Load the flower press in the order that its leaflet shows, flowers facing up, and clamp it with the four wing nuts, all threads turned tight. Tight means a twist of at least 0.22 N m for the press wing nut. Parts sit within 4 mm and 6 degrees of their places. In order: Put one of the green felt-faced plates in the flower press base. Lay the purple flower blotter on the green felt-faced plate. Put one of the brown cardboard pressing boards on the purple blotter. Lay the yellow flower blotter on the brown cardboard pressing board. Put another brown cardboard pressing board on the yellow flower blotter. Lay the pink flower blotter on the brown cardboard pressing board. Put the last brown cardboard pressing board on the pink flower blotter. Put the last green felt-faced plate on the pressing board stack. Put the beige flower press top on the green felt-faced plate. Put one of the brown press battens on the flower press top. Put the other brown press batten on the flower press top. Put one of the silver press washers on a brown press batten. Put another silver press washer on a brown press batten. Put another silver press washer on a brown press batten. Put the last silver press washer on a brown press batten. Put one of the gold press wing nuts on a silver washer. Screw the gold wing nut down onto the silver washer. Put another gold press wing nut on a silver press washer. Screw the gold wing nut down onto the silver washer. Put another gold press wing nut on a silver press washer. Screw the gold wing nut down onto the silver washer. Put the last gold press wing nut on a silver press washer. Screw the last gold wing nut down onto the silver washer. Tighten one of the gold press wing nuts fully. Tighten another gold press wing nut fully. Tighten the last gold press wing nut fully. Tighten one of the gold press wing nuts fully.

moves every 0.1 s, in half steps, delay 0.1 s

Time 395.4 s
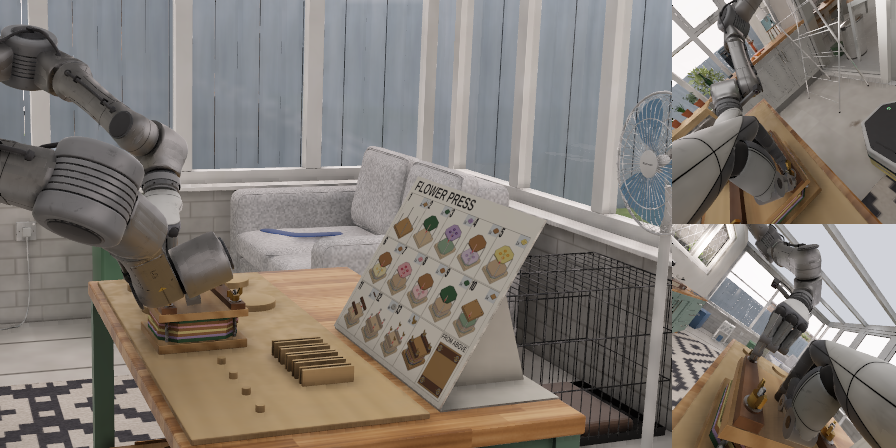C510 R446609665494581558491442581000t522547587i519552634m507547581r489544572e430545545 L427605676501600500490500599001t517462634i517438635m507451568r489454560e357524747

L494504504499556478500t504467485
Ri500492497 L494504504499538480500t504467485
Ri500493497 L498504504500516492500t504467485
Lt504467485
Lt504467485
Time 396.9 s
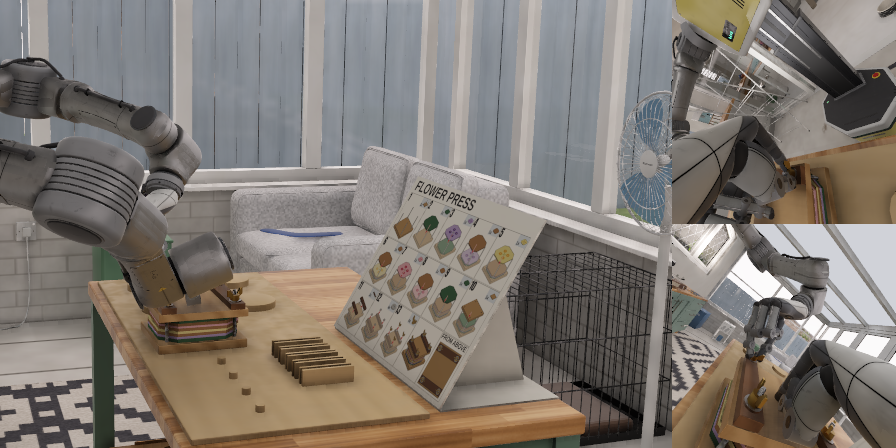C510 R446609665494581558491442581000t522547587i519551634m507547581r489544572e430545545 L426605676528593477562500579001t516462634i517438635m507451568r489454560e355535749

L498504504500510498500t504467484
L500504504498520498500t504467484e538500468
Ri499495498 L500504504498518498500t504467484
Lt504467485
Lt504467485
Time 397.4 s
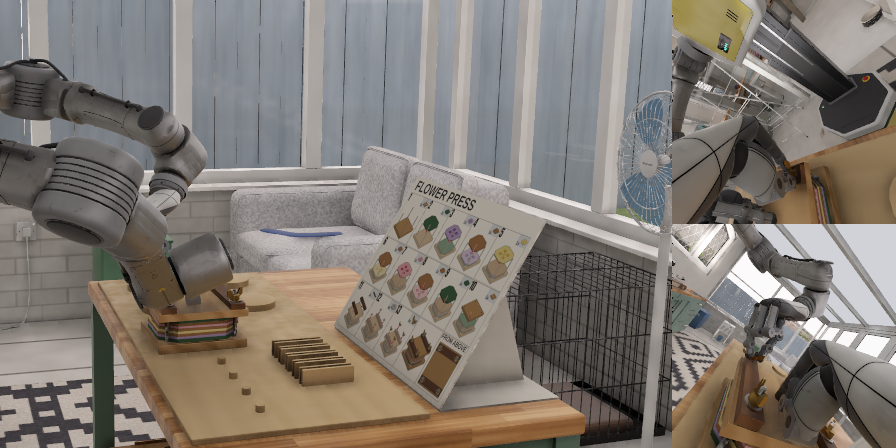C510 R446609664494581558491442581000t522547587i518552635m507547581r489544572e429545545 L426605676527593473570500571001t517462634i517438635m507451568r489454560e357536747

Lt504467485
Ri500494497 Lt503472488i506528487
Lt501488496i502512496
Ri500493497 Lt500501500i500499500
Ri499497499
Ri500492497
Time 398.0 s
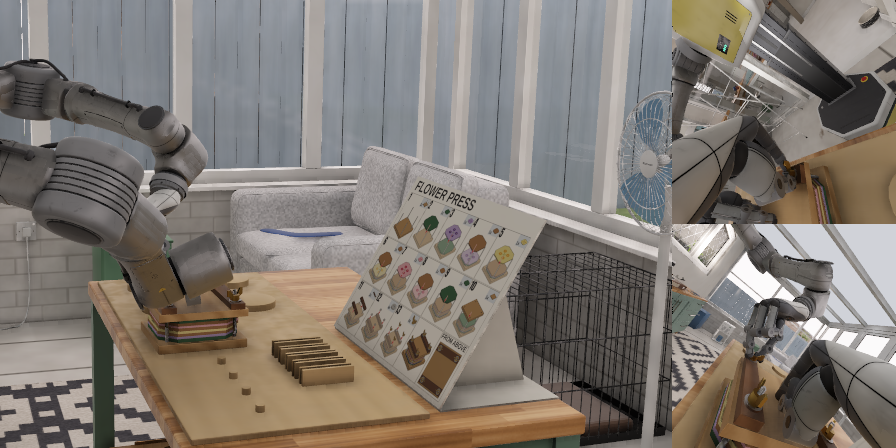C510 R446609665494581558491442581000t522547587i518553635m507547581r489544572e430545545 L426605676527593473570500571004t516464634i517436636m507451568r489454560e357536747

Ri499496499 Lt500500499i500500499
Ri499495498 Lt500502500i500499500
Ri500493498 Lt499506500i499494500m500500502r500501502
Ri501491497 Lt498510500i499490500m500502504r500501505
Ri500492497 Lt498511500i499490500m500502508r500501506
Ri501491497 Lt499505500i500495500m500501504r500501506
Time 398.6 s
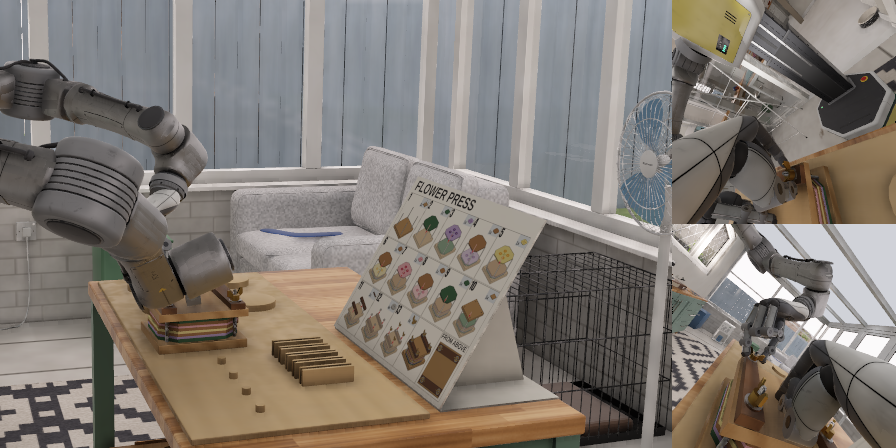C510 R446609665494581558491442581000t522547587i518552635m507547581r489544572e430545545 L426605676527593473570500571018t515474634i516426635m507453572r489455565e357536747

Lt500500501m500500502r500501505
Lt500498500m499500502r500501504
Li500501500r500501503
Lm500500502
Lm500500502
Lm500500502
Lm500500502
L498502504m500500503
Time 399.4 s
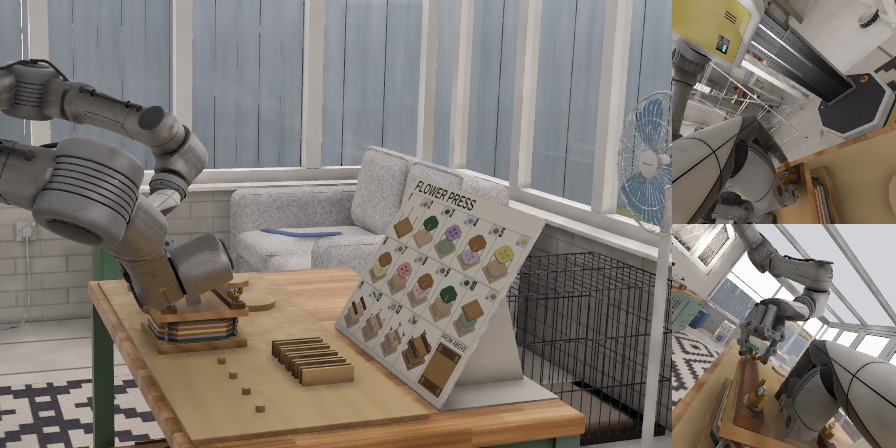C510 R446609665494581558491442581000t522547587i518552635m507547581r489544572e430545545 L426605676527593473570500571018t515473634i516425635m507454578r489457571e357536747

Ri501491497 L498488502500496502500
L500472502500486504500
Re497498484 L500474502502462508500e510464496
Ri500493497 L500486500503436514500m500499500e500458502
L500494498503420516500e498450502
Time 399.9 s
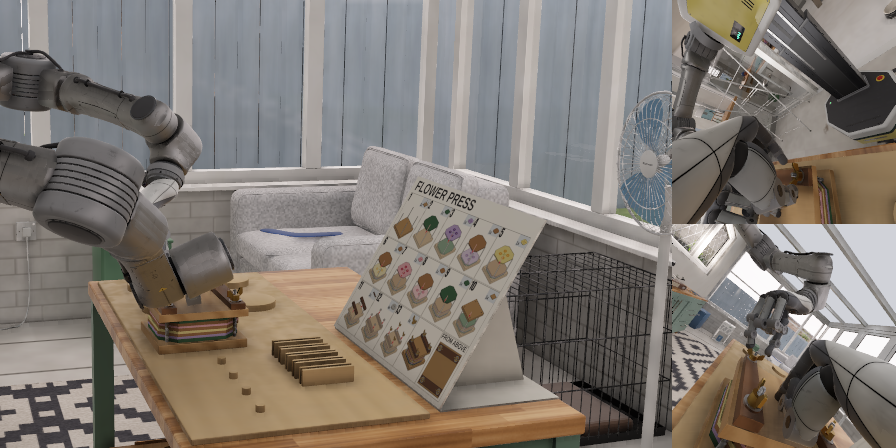C510 R446609665494581558491442581000t522547587i519551634m507547581r489544572e430545545 L426600676527595483548502588018t515473634i516425635m507454580r489457571e353530750

Ri500494498 L500498498503414516500
L500500500501414518500
L502502500497416516500e519418477
L504502502497424512500
L502500504495436510500e526434469
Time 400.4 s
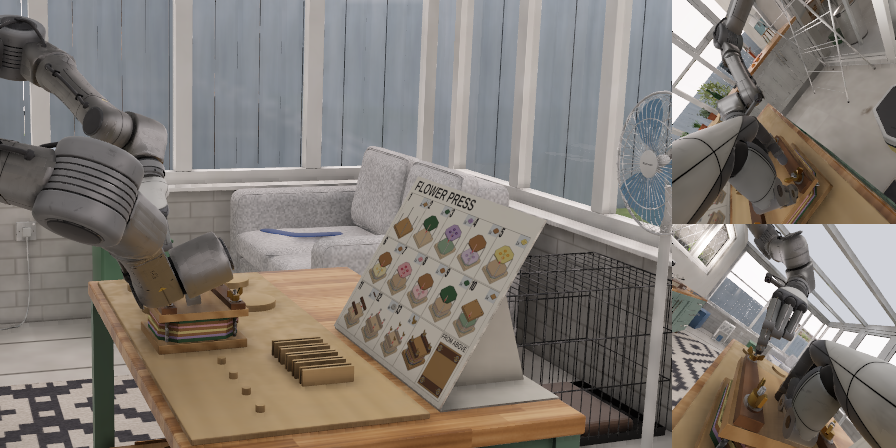C510 R446609665494581558491442581000t522547587i519552634m507547581r489544572e430545545 L427600676516599502472502596018t515473634i516425635m507453580r489457571e350512751

L500500502493442510500
L500502502491436510500
L500502504489424511500
L502502508486414509500
L504504508484412505500
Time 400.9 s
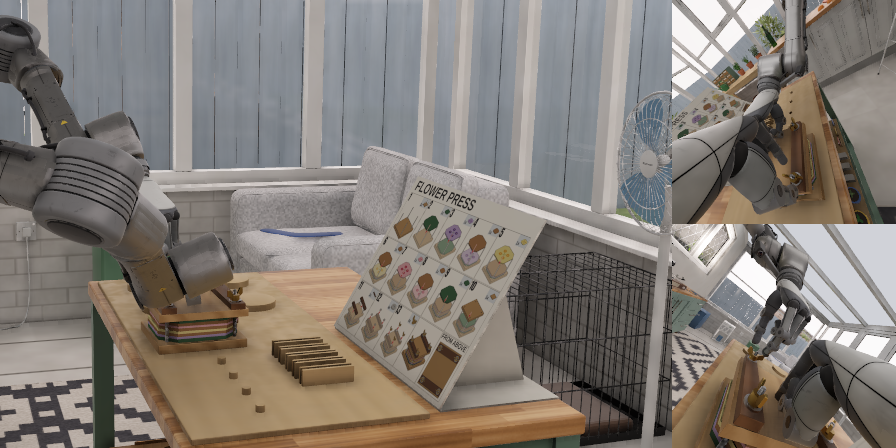C510 R446609665494581558491442581000t522547587i519552634m507547581r489544572e430545545 L426600676503600500419502559018t515473634i516425635m507453580r489457571e344523756

L502504506482412503500
L500504504480412501500
L500506506482410499500e546568468
L500506506482410497500
L498506504482412495500e568556449
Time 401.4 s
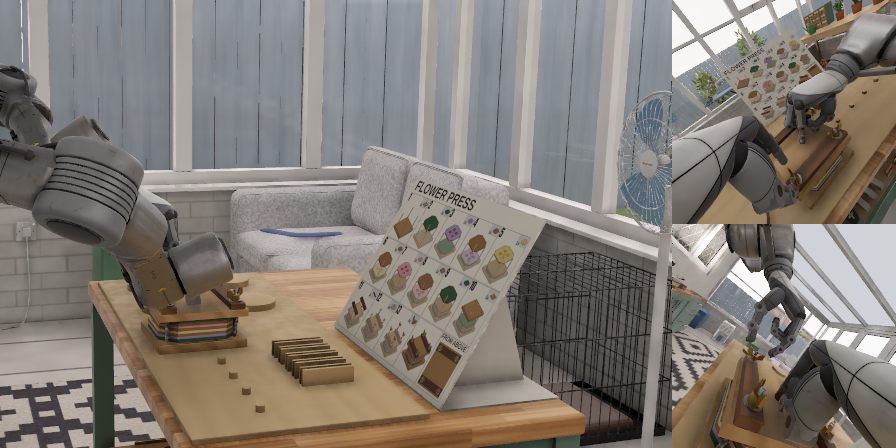C510 R446609665494581558491442581000t522547587i519552634m507547581r489544572e430545545 L427600676507599486402504479018t515473634i516425635m507453580r489457571e343543756

L496506504482412495500
L496504502484412495500e583554430
L496506502484412495500
L498506502490434495500
Ri500494497 L498506502496470498500e557518447
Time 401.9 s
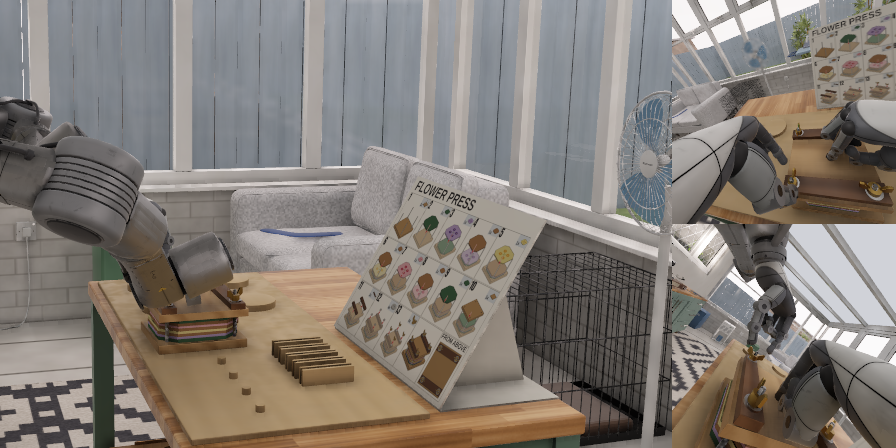C510 R446609665494581558491442581000t522547587i518552634m507547581r489544572e430545545 L427600676525595482443500418018t515473634i516425635m507453580r489457571e353557746

L500504502500492500500
Ri500495498 L500504504
Ri500495498 Lt500501500
L500510502t500498500i500504500
Ri500496498 L500520500t501496500i500505500
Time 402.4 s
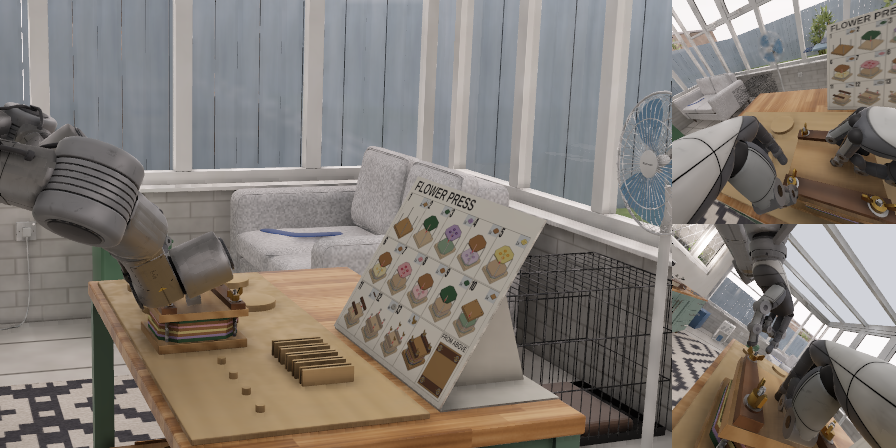C510 R446609665494581558491442581000t522547587i519551634m507547581r489544572e430545545 L427600676526595483446500416018t515474634i516426635m507453580r489457571e354557745

Ri499497498 L500526500i500505500
L500526502t500497501i500505500
Ri499498499 L498522504t500497501i500505500
L498514504t500497500i500505500
Ri499499499 Lt501494500i501506500
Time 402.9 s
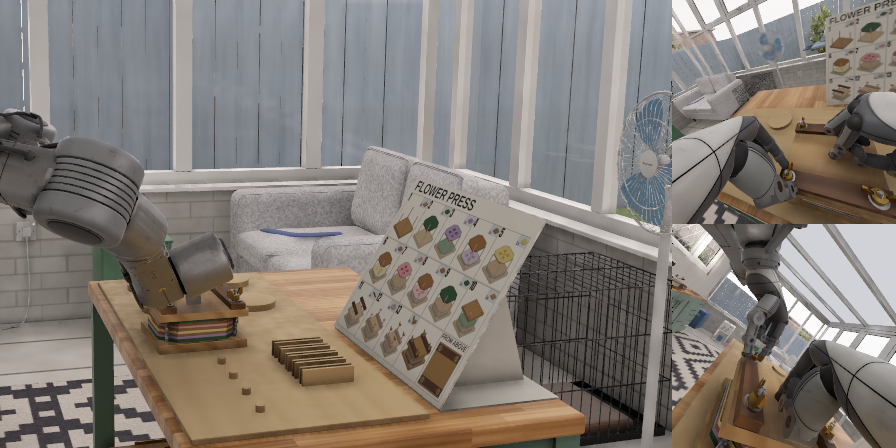C510 R446609665494581558491442581000t522547587i519551634m507547581r489544572e430545545 L427605676526595483446500416009t515468635i517434636m507453580r489457571e353560744

Ri499500499 Lt501494500i501506500
Li501506500
Ri498501500 Lt500499499i500503499
Ri498501500 L502506502504514506500t501486495i502516494m500500498r500500498
Ri498502500 L504506502511534515500t503473489i505528487m500500496r500500497e537464482
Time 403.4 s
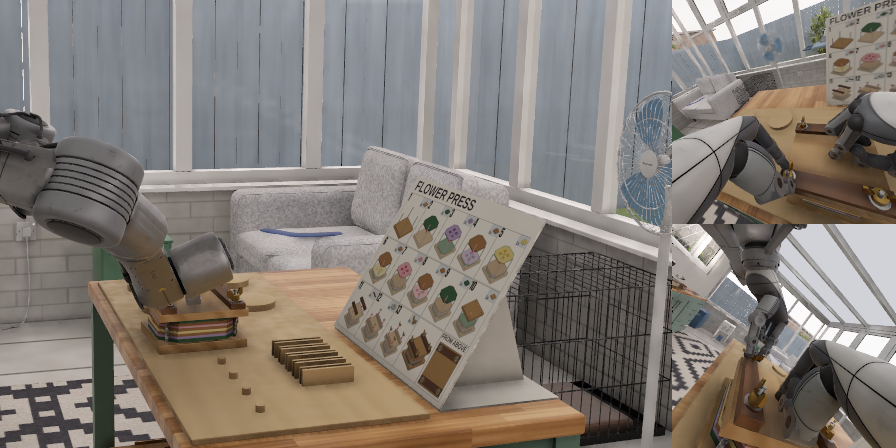C510 R446610665494581558491442581000t522547587i518552635m507547581r489544572e430545545 L427605676524596484443500418003t516464634i517437636m507453580r489457571e354559745

L506504502517548521500t504466484i507535481r500500497
Ri498502500 L506502500519552519500t504467485i507534482m500500497r500500497
L504502500515538513500t503470487i506531485m500500497r500500497
Ri498502500 L502502502506518506500t503468485i507534482m500500497r500500497
Ri498502500 Lt503469486m500500497r500499497
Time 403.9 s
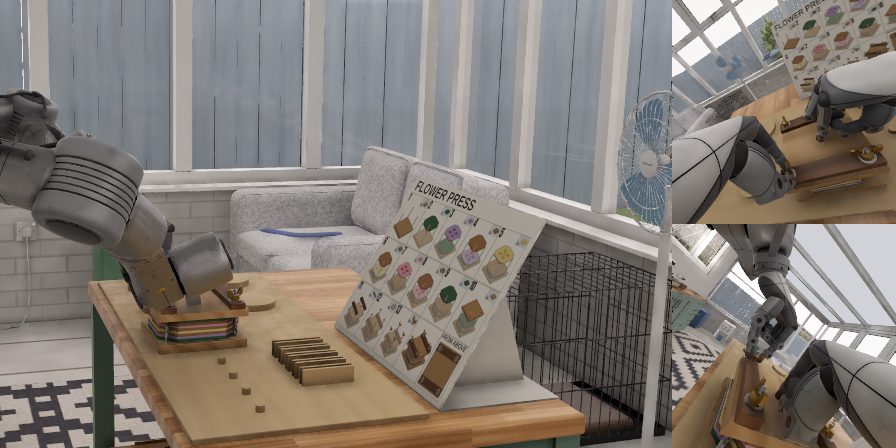C510 R446610664494581558491442581000t522547587i518553635m507547581r489544572e430545545 L427605676506600493420501440001t517461634i517436636m507452574r489456566e355550746

Ri498502500 Lt504467485i508537481m500500497r500499497
Ri498503500 Lt504467485r500499497
Lt503473489i507531485r500500499
Lt500492496i503512494m500500502r500501504
L502504504t497512500i500491499m500499505r500502507
Lt497518501i500485500m500501507r500501506
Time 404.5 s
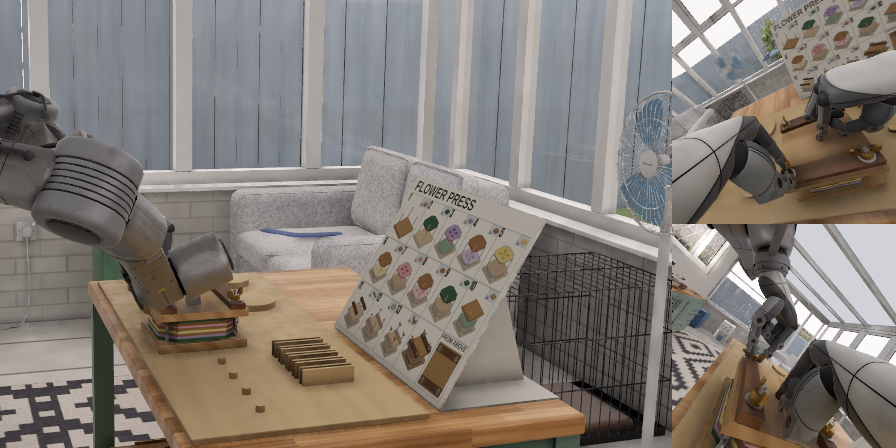C510 R446610664494581558491442581000t522547587i518554635m507547581r489544572e430545545 L427605676506600493420501440002t517462633i517435635m507452573r489456565e355550746

Lt497520501i500484500r500500505
Ri498503500 Lt498516500i500488500m499501504
Lt499504500i499497500
Lt500498500
Li500503500
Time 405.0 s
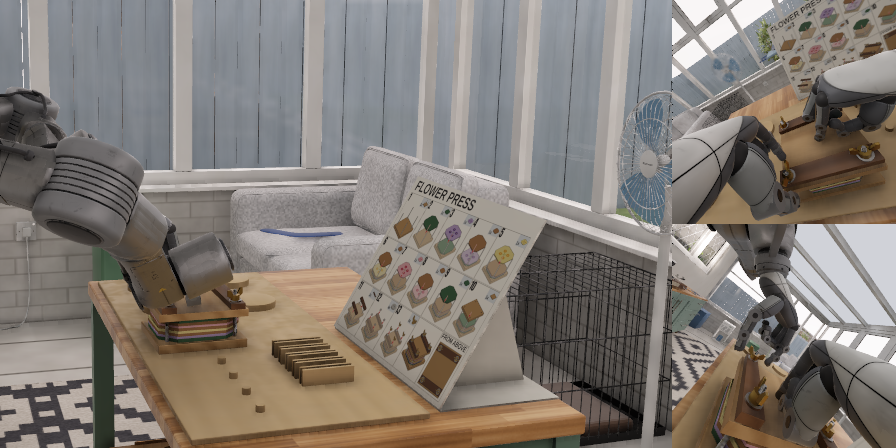C510 R446610664494581558491442581000t522547587i518554635m507547581r489544572e430545545 L427605676506600493418500442031t513482634i516417636m506453580r489457571e355550746

hold
Ri497504500
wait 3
R498504504 L500492504500504500500
R498482504 L500472504500508498500
R498462500496506500500 L504466508503522490500e520472491
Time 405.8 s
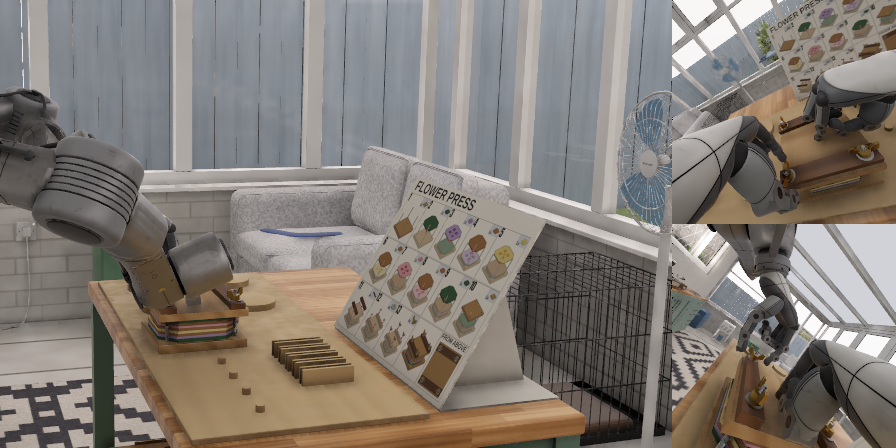C510 R446609664494582557491443581000t522547587i518554635m507547581r489544572e430544545 L427604676506600493417500444027t514479634i516419635m506453580r489457571e354548747

R496446490490514502500i499501500 L507474512507542482500e500472506
R493456476482526507500i500499500 L507482512507554478500
R494474468474536509500i500499500 L507488514507558478500
R498488460470540509500 L511492515507560476500
R500492460468542510500 L513494517503560474500
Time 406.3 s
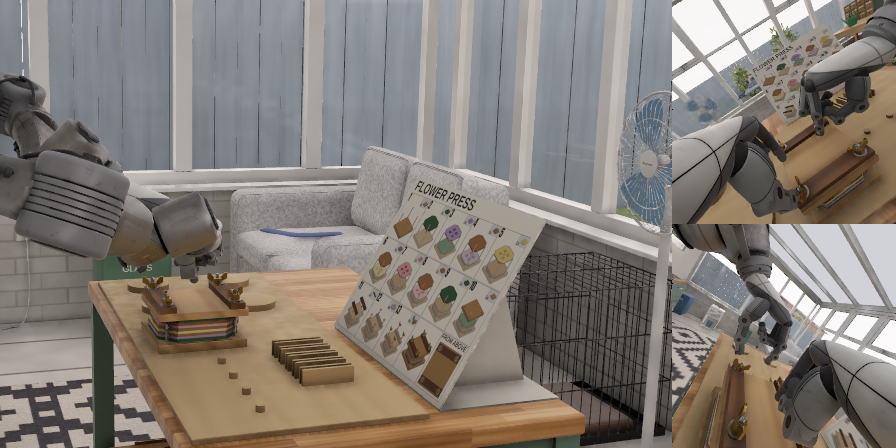C510 R447599658500590545514456589000t522548587i518552635m507547581r489544572e425552532 L430597678519598494403518484027t514479634i516419635m506453580r489457571e341543757

R502492462468544510500 L513496517499560474500e475498513
R502490462468544508500 L513498517497560474500e484500507
R502492460468544508500 L515498513495560474500e492508502
R502492460468544510500 L517500513493560474500e506514496
R504492464468540510500e505452486 L519500513489560475500
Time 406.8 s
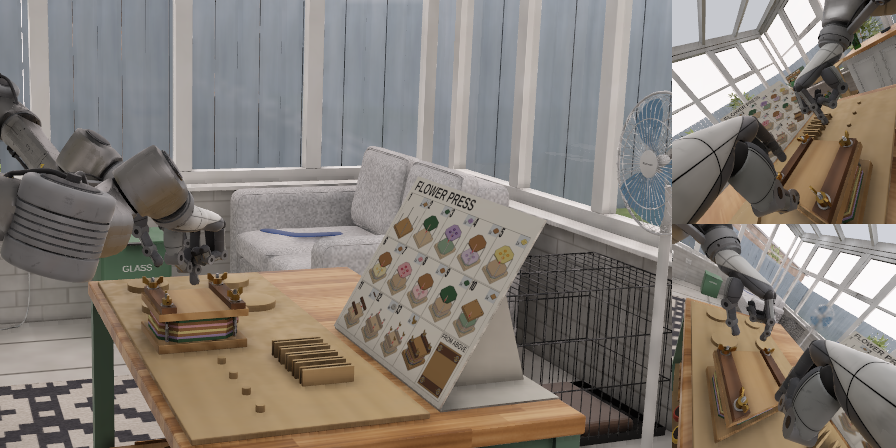C510 R448596645504598517553483583000t522548587i519552635m507547581r489544572e425550531 L435595680534592479416540536027t514479634i516419635m506453580r489457571e329544762

R502494470472534509500e505450490 L517500511489560475500
R501496482480524507500e501464486 L515500511489550479500
L510502507491538484500
L506502504494524492500
hold
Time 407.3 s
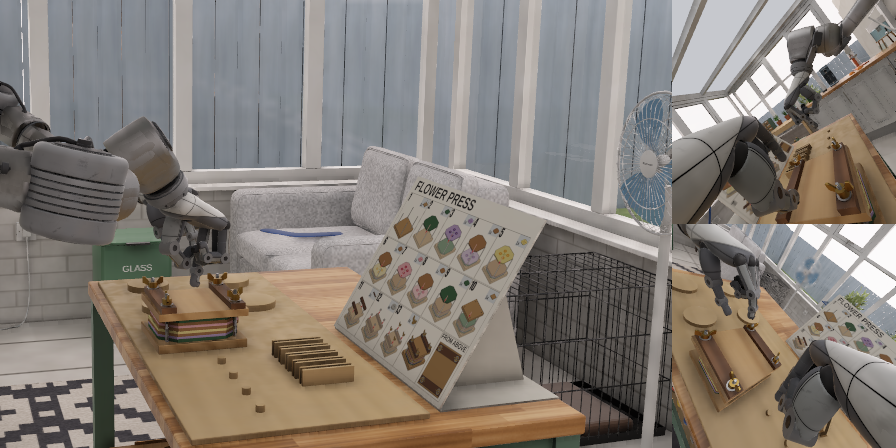C510 R449595638500600501571500571000t522548587i519552635m507547581r489544572e427543535 L440594682536582456448557564027t514479634i516419635m506453580r489457571e333546760

R496502502
hold
hold
hold
hold
R498502502 L496502500
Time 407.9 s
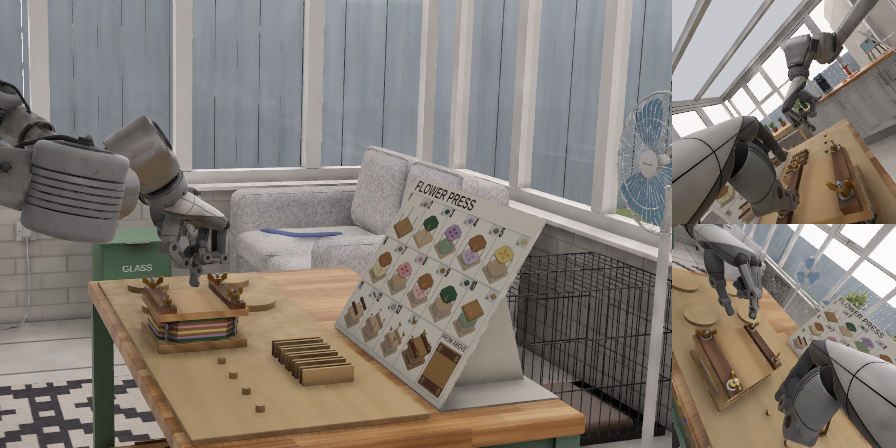C510 R449595638500600500570500571000t522548587i519552635m507547581r489544572e428543535 L440594682535582455449557564027t514479634i516419635m506453580r489457571e333546760

hold
R498502502 L496502502500500498500
L498502502
hold
hold
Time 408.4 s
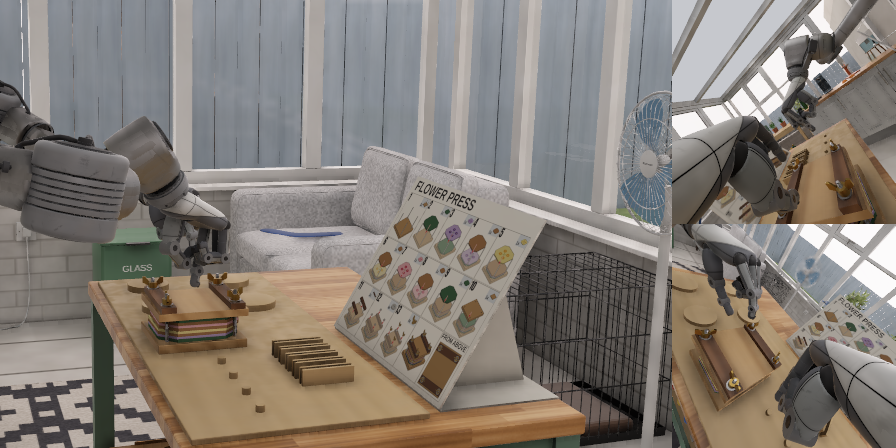C510 R449595638500600500570500571000t522548587i519552635m507547581r489544572e428543535 L440594682536582455450558565027t514479634i516419635m506453580r489457571e333546760

Rt499501510i499511503
Rt495490534i497531505
Rt490464546i498544503
Rt488445533i499547497
Rt492458513i500533495
Rt496476500
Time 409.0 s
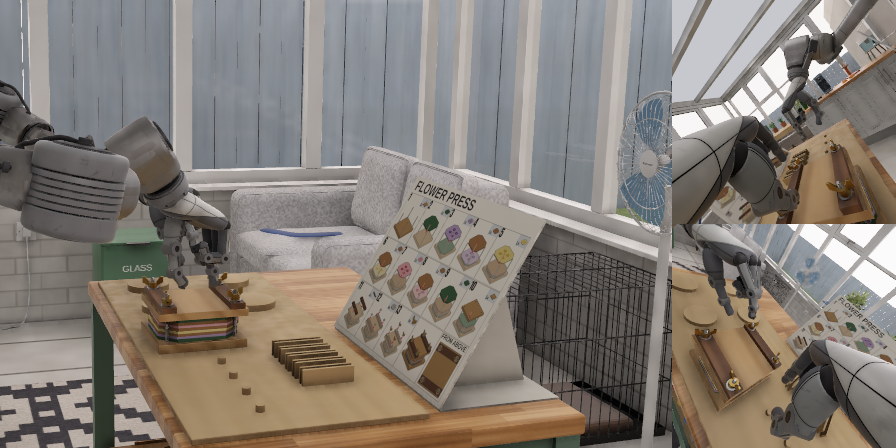C510 R449595638500600500570500571052t511506635i516602637m507547581r489544572e428543535 L440594682536582455450558564027t514479634i516419635m506453580r489457571e333546760

Rt498490498
hold
Lt500499500i500499500
Lt502489500i500487500m500500505r500500502
Lt506465497i502461494m498485538r500500520
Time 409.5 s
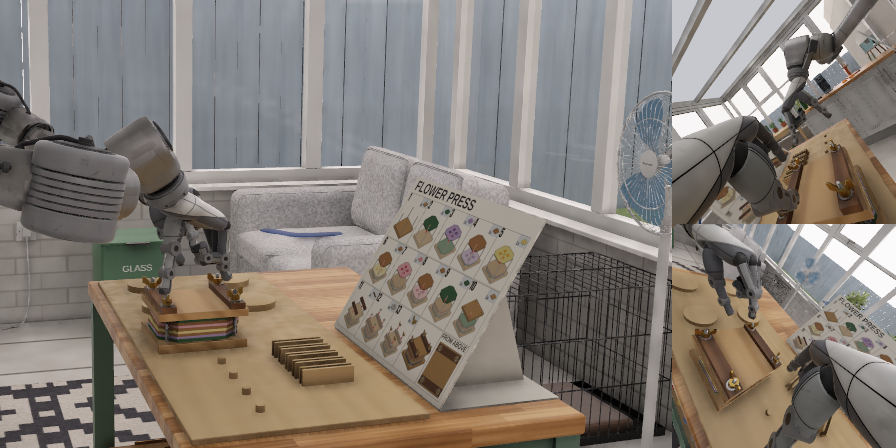C510 R449595638500600500570500571073t509490633i516612634m507547581r489544572e428543535 L440594682536582455450558564026t514478634i517418635m506453580r489457571e333546760

Lt511441486i506443482m497436555r496468553
Lt515430467i509448475m498388524r493411547
Lt511451471i510466477m500404494r493392511
Lt505477483m502450478r496421479
Lt501496497
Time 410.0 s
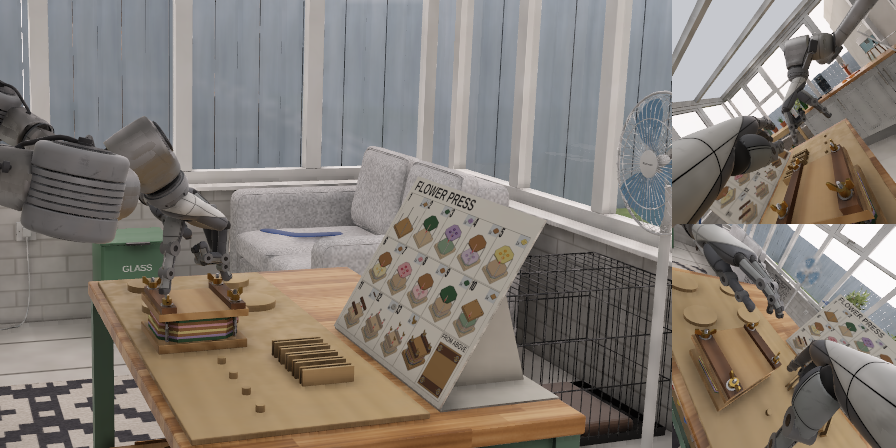C510 R449595638500600500570500571074t509490633i516612634m507547581r489544572e428543535 L440594681536582455450558565037t529401607i527349610m504345620r482360620e333546760

Lt500502500i497512511m500509506r500495495
Lt498515500i490545528m499551520r501530519
Lt495533492i491579529m500597499r505584516
Lt494548483i495580514m502593462r507604474
Lt495539483i500558499m503556447r506573445
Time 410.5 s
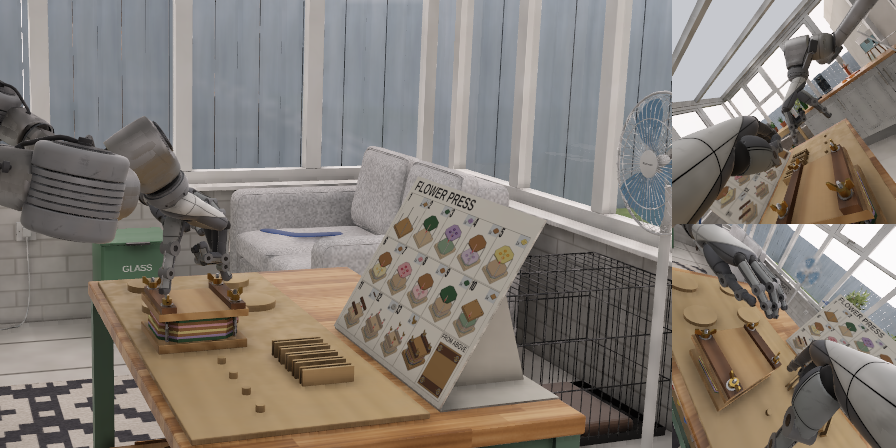C510 R449595638500600500570500571074t509490633i516612634m507547581r489544572e428543535 L440594682536582455450558565000t526422604i518405638m504420629r484408629e333546760

Lt498518487i501530495r503527455
Li500509498r501503484
Lt500503499i500502500m500500496r501500494
R496502502500496500500t501505501i500498501 L500504496i500502500m500500498r500499495
R492502506498482498500t501509501i500495501 L509512474
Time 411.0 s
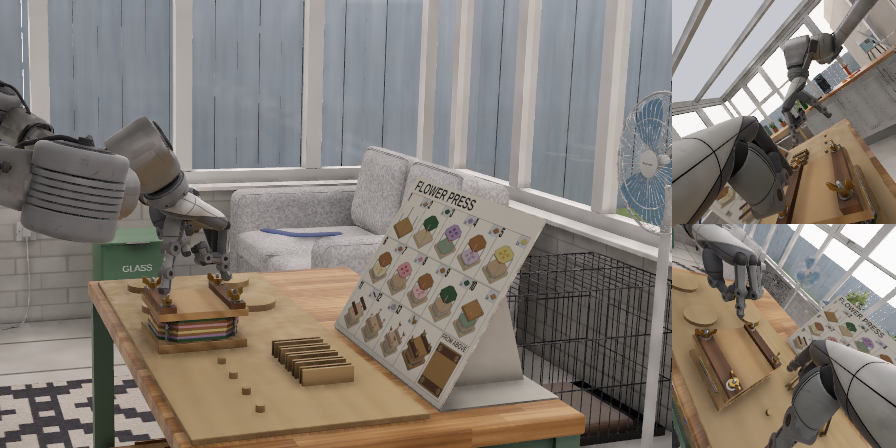C510 R449595638500600500570500571073t509490633i516612634m507547581r489544572e427543535 L440594681536582455450558564000t523451588i518447635m507453581r489457574e333547760

R489504511498462496500t502511501i500492501 L516522455i500501500
R485508517498440492500t502511500i500490500 L516538453
R479508519496424492500t502510500i500490500 L512552463500500500500
R475508521498416490500t502510500i500490500 L505556480
R475508523499412490500t502510500i500490500 L500552496
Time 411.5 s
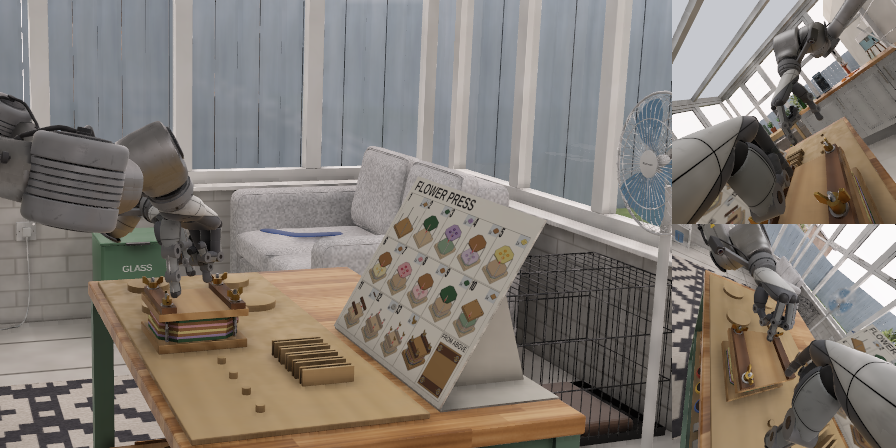C510 R446597641506600498527500596050t511507634i516598635m507547581r489544572e428537535 L444603671535582455450557565000t523452587i519448634m507453580r489456571e339556755

R477506521502412492500t502511500i500490500 L496540502
R477506521502412492500t502510500i500489500 L496528502
R477508521504412492500t501509500i500489500 L498522502
R475508521506412492500t501508500i500489500 L498522500
R477508519506414494500t501506500i500495500 L500522500
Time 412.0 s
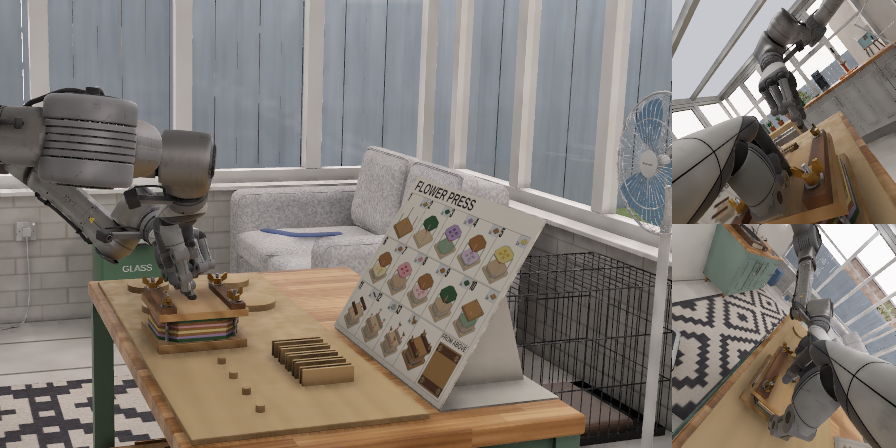C510 R441598646514599509448500585026t514522634i516581635m507547580r489544572e431532545 L443609671536581454450558564000t523452587i518447635m507453580r489456571e339561753

R481508519506422496500t500500501i500495500 L500522500
R487508517504440498500t500502500
R493506510502460498500t500502499i500495499m500500499r500500499e500512508 Li501503499
R496504506500482500500t501510498i501489498m500500497r500500497
Rt500501500i499500500m500501500r500499500 Li501504499
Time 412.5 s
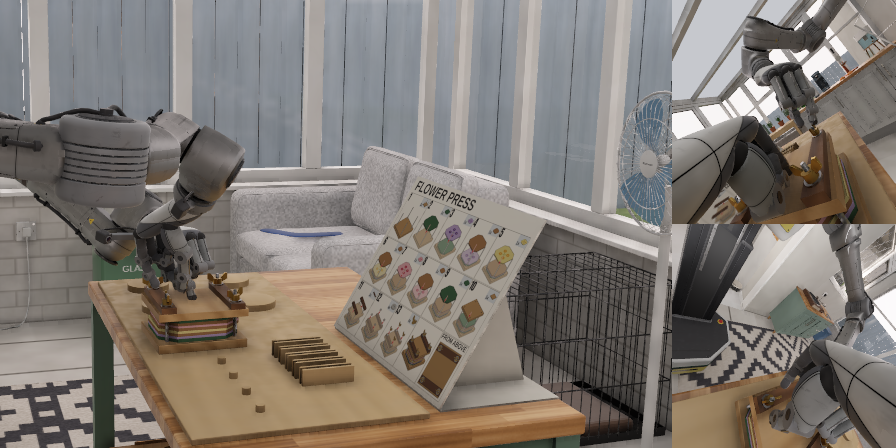C510 R437600650510597520411500545017t515527634i517574635m507547580r489544571e432537555 L443610671536581454450558564000t523452587i518446635m507453580r489456571e339561753

Rt500498501i500503501 Li500504499
Ri499505501m500500502
Li501505498
Li501505498
hold
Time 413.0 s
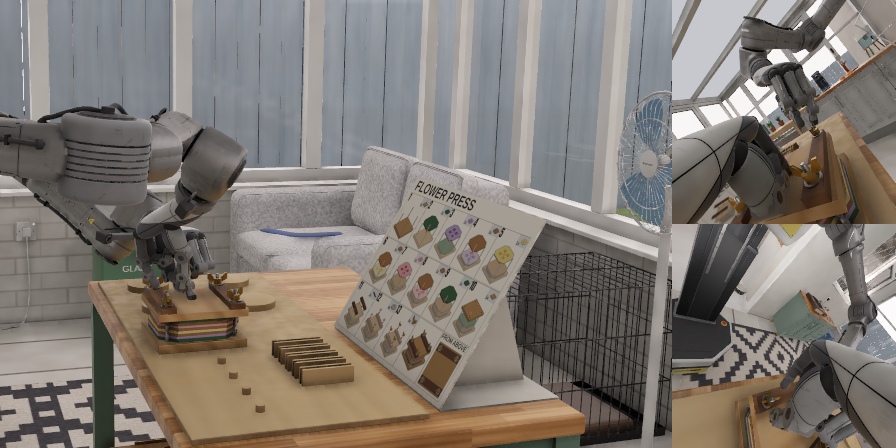C510 R437600650510598520411500545018t515526634i516574635m507547580r489543571e432537555 L444610671536581454450558564000t522452587i519448634m507453580r489456571e339561753

R500500502 Li500503499
Li500502499
R500502502
hold
Rt500502500
R500508502t501506500i500496500
R498520502t501507500i500495500
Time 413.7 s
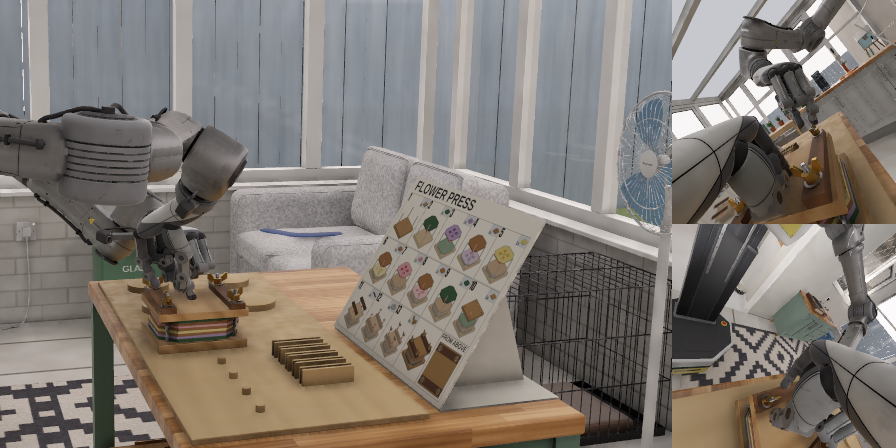C510 R437600650510598520411500545015t515529634i516574635m507547580r489543571e432537555 L444610671536581454450558564000t522452587i518448635m507453580r489456571e339561753

R498526502500498500500t501506500i500495500
R498526502t501505500i500495500
R498518502t501505500i501495500
R498512502t501504500i501494500
Rt500500499i501494500
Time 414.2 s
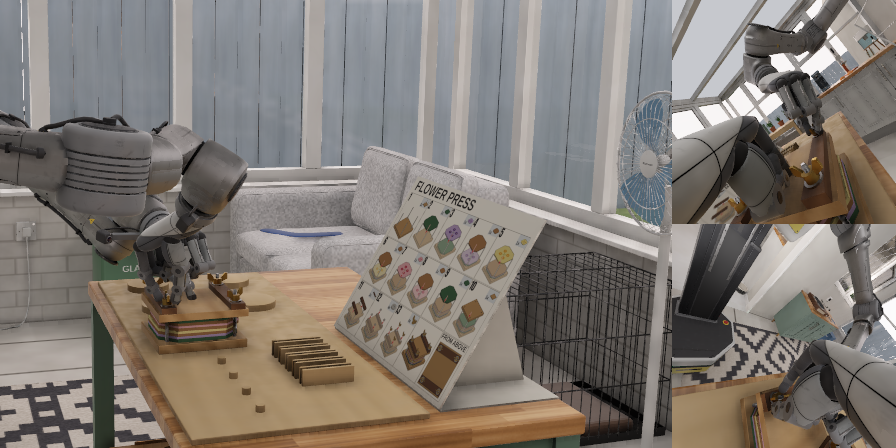C510 R437605650510597520410500544004t516536635i517566636m507547580r489543571e432540555 L444610671536581454450558564000t522452587i518448635m507453580r489456571e339561753

Rt500499500i500494500
Rt501510497i501492497m500500499r500501499
Rt503524492i504480491m500500497r500501497 Li500502499
R502504504492516504500t504536484i506470484m500500496r500500497
R502502506481540511500t504536484i505469484r500500497
R502502508477556515500t504535484i504469484m500500497r500500497
